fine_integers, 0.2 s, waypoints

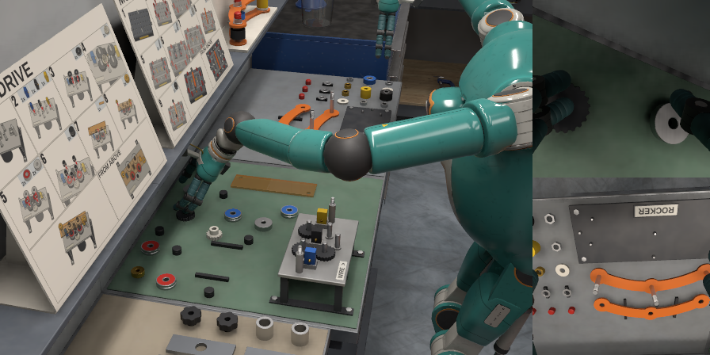R 321 -296 254, 0 0 -100, -1 100 0, 126, tips 0 -75 146, 12 74 147, -12 74 147. L 721 206 39, 61 -2 -79, 27 -93 23, 76, tips 0 47 145, 12 -46 147, -12 -46 146. Base. Camera 216 1522 919, 20 -83 -52, -97 -23 0
32054,-29565,25368,-128,31374,-13,12610,0,-7490,14558,1151,7364,14674,-1151,7364,14674,72050,20649,3896,28080,5074,9489,7566,0,4702,14524,1152,-4593,14651,-1151,-4555,14628,0,0,0

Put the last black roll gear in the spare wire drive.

32092,-29557,25334,-129,31383,-11,12610,0,-7487,14559,1152,7360,14675,-1152,7360,14675,72045,20679,3676,28081,5069,9463,7608,0,4708,14519,1151,-4562,14647,-1151,-4557,14648,3,25,0
